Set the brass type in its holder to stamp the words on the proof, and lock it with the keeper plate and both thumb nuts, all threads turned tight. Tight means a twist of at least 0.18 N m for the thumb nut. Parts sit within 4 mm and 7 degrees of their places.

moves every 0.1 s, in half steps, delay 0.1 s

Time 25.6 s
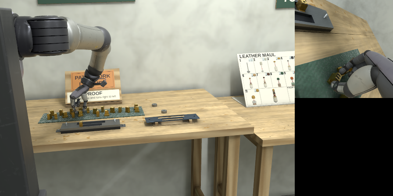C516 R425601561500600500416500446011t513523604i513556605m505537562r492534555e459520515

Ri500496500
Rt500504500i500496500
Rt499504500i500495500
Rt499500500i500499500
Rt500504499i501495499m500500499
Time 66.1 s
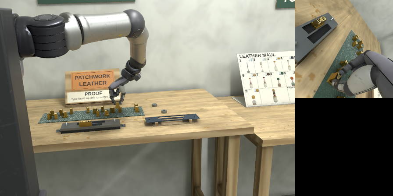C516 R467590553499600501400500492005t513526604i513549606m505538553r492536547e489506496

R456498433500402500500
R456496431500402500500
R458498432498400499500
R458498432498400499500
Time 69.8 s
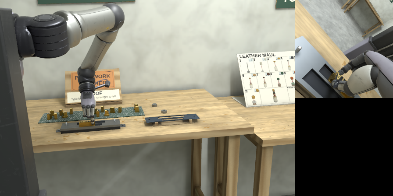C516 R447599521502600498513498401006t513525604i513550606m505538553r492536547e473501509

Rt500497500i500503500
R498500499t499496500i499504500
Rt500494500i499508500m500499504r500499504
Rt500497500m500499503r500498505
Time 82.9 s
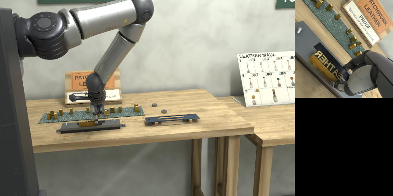C516 R450599522497600500488499599008t512526604i513555605m505538553r492535547e497495482

Rt500495500m500500505
Rr500499505
Rm500500505r500499505
Rm500499504
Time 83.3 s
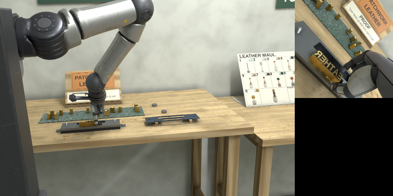C516 R450599522497600500488499599015t513520604i513559605m505537557r492534551e497495482

Rr500500502
Rm500500502
hold
Rm500500501
R497496500
R497490500
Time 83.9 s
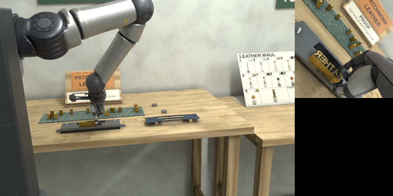C516 R450599522497600500488499599015t512520604i513559605m506537562r492534555e497495482

R497480500
R497472500
R498474499
R502480501500502500500
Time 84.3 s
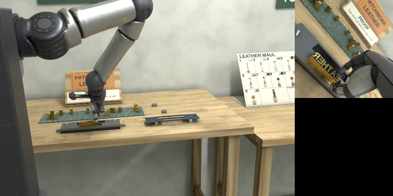C516 R450596522497600501488499599015t512520604i513559605m506536562r492534555e496493482

R511484514500516500500
R525484533500534500500
R546486558500558500500e489494514
R562492576498578499500e483500527
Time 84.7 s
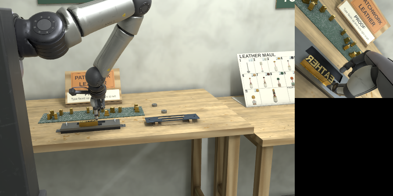C516 R452593523497600501495499600015t512520604i513559605m506536562r492534555e495489482

R572496589498592499500e474506541
R578498595500600497500e467506553
R578498597500602497500e458508561
R578498597500602497500e450508565
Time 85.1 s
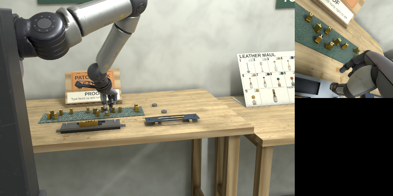C516 R463593537498600501540500592015t512520604i513559605m506536562r492534555e492489488

R576498596498602499500e446516567
R576498596498602499500e444526565
R576496596498602499500
R573498594500598500500
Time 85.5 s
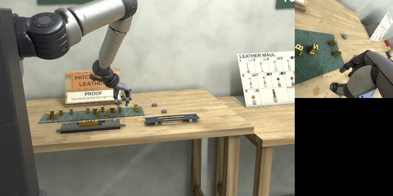C516 R476592553500600501583500556015t512520604i513559605m506536562r492534555e483492498

R561498581500586500500
R547500562500568500500
R529500537500544500500
hold
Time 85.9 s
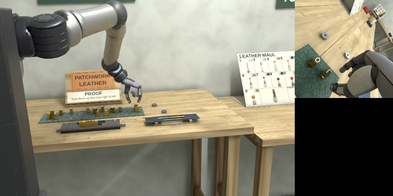C516 R487593567500600499600500509015t512520604i513559605m506536562r492534555e474500507

hold
hold
hold
hold
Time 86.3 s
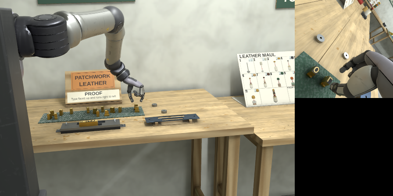C516 R489593569500600499600500499015t512520604i513559605m506536562r492534555e472503509

hold
hold
hold
R500496497
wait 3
R497504497502500501500
R498512496502502501500
R498522496
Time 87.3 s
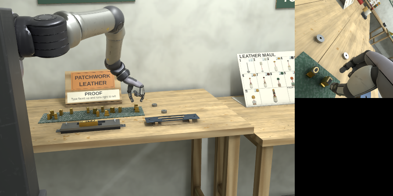C516 R489593569500600500600500499015t512520604i513559605m506536562r492534555e472503509

R498530496
R497532497
R498528499
R498522499
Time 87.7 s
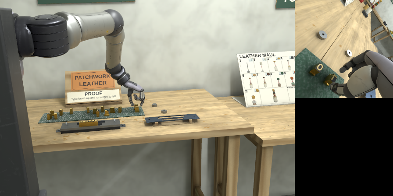C516 R489598569500600500600500499015t512520604i513559605m506536562r492534555e472506510

R498516499
R498510499
hold
hold
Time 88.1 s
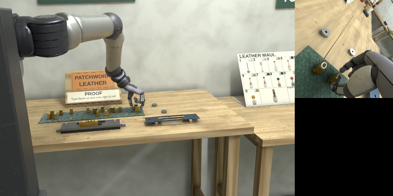C516 R489601569500600500600500499015t512520604i513559605m506536562r492534555e471508511

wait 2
Rt500505500i500495500
hold
Rt500505500i500495500
Rt500504500i500495500
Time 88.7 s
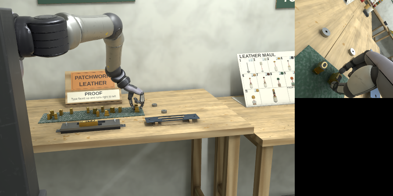C516 R489601569500600500600500499010t512523604i513555605m506536562r492534555e470508511

Rt500504500i500495500
Rt500504500i500495500
Rt500502499i500497499
Rt501507498i501493498m500500499r500500499
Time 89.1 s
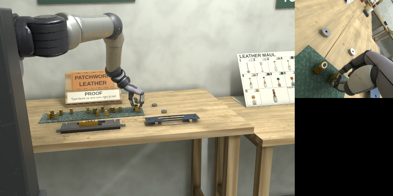C516 R489601569500600500600500499006t513526605i513552606m506536562r492534555e470508511

Rt501511496i502489496m500500497r500500497
hold
Rt501512497i502488496m500500497
Rm500500497r500500498
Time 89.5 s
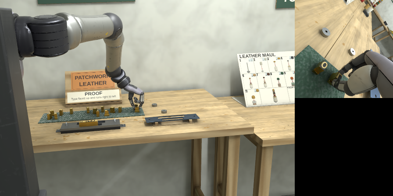C516 R489601569500600500600500499004t513527604i513550605m506537560r492534553e471508511

Rr500500498
Rt501512496i502489496m500500497r500500498
hold
Rm500500498r500500498
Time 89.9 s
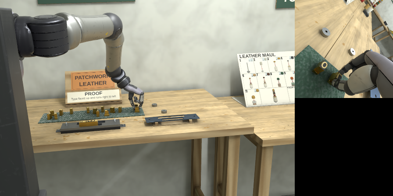C516 R489601569500600500600500499004t513527605i513550605m506537557r492534550e470508511

Rm500500498
hold
R498488499m500501498r500501499
R498472499
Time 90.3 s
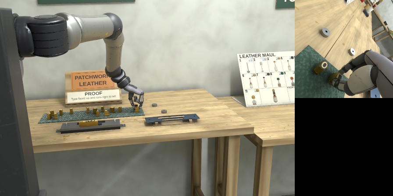C516 R489601569500600500600500499004t513527604i514551605m506537554r492534548e471508511

R498456499
R497448497
R490450487500508500500r500501499
R477458471500524500500
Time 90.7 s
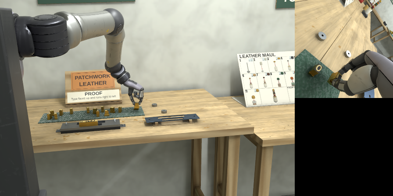C516 R489594568500600500600500498004t513527604i514551605m506538553r492535548e472503509

R457470445500546500500
R437482420500570500500
R422492400500588500500
R413496388498598499500
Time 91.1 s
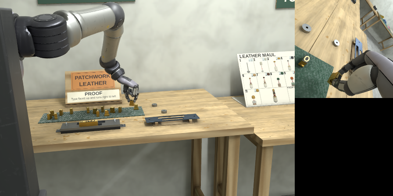C516 R482591560499600501596501473004t513527604i514551605m506538553r492536547e473500508

R409498384497602500500
R408496381497602500500
R408498381499602502500
R408498381500602500500
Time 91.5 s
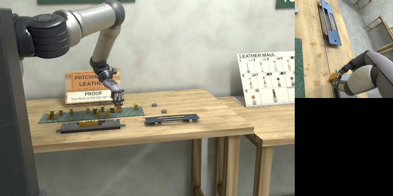C516 R468591542499600501567501426004t513527604i514551605m506538553r492536547e473498508

R415498392498596499500
R428500411497580500500
R449500435497558500500
R469500462499534502500
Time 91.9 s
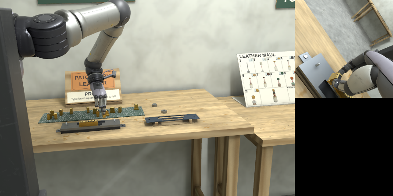C516 R456591526500600501524501403004t513527604i514551605m506538553r492536547e478497504

hold
hold
hold
hold
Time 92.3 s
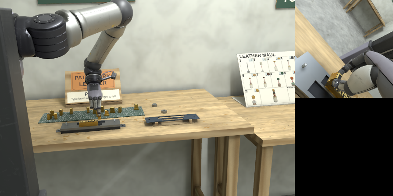C516 R453591522500600501514501401004t513527604i514551605m506538553r492536547e480497503

Rt502511497r500501500
hold
R498500499501502498500
R498502499504506498500
R497508497507506498500
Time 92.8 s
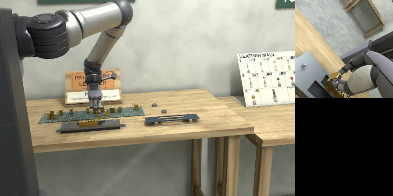C516 R453591522500600501513501401005t513527604i514550605m506538553r492536547e480497503

R498512496508506499500
R499518494510502500500
R499522494513500500500
R499522494512500502500
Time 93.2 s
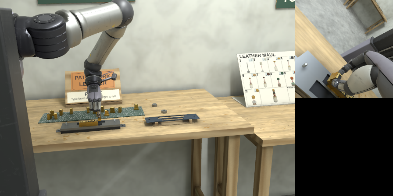C516 R453593522500600505510505401005t513527604i514550605m506538553r492536547e481498502

R498518496
R500512497
R498508499
R498506499
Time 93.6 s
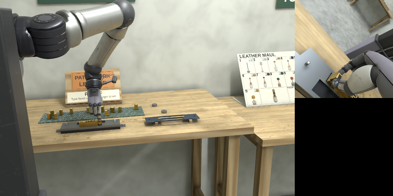C516 R453596522500600509510509401005t513527604i514550605m506538553r492536547e482499502

R498504496
R499502494497500497500
R500502497491500498500
R499504504487500497500
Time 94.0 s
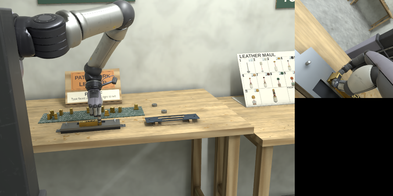C516 R453597522500600509510509401005t513527604i514550605m506538553r492536547e482499502

R498506506484500497500
R498506506484500497500
hold
R497502500
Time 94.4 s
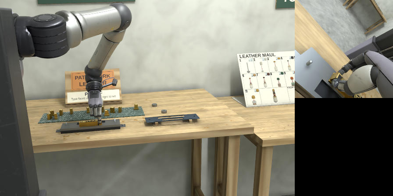C516 R453598522501600501510501401005t513527604i514550605m506538553r492536547e479501505

hold
hold
hold
Rt501506498i501494498
Rt501500500i500499500
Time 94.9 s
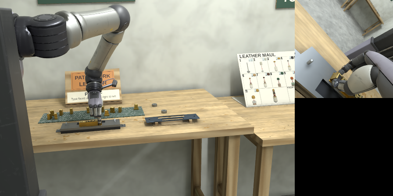C516 R453599522501600499510499401005t513527604i514550605m506538553r492536547e478502506

Rt500498500i500501500
Rt500497500i500503500
Rt500497500i500504500
Rt500495500i500507500m500499502r500499502
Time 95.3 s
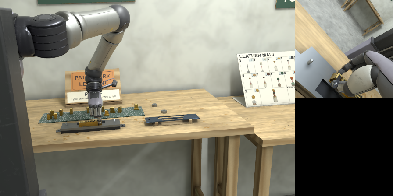C516 R453599522502600499510499401009t513524605i514553605m506538553r492536547e478502506

Rt499496500i499505500m500499506r500498505
Rm500498506r500498506
Rm500500505r500499505
Rm500500504r500499503
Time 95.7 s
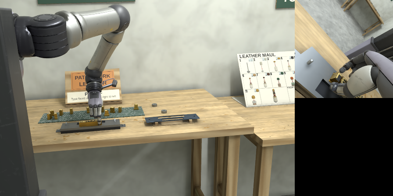C516 R453599522501600499510499401015t513520605i513559606m506536558r492534552e478502506

Rm500500502r500500502
Rm499500502
hold
Rr500500501
R498496499
R498492499
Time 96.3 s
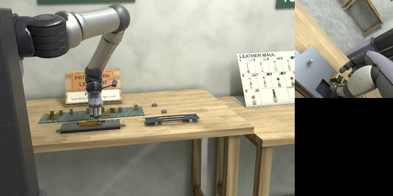C516 R453599522501600499510499401015t513519605i513559606m505536562r492534555e478502506

R498486499
R498476499
R498474499
R498478499
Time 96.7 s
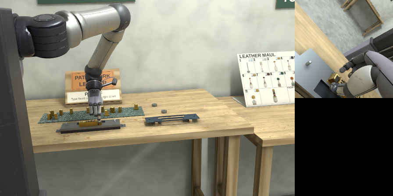C516 R453596522502600499510499401015t513519605i513559606m505536562r492534556e478501505

R497482503500492500500
R497482513500478500500
R494484526500454500500
R493488541500432500500
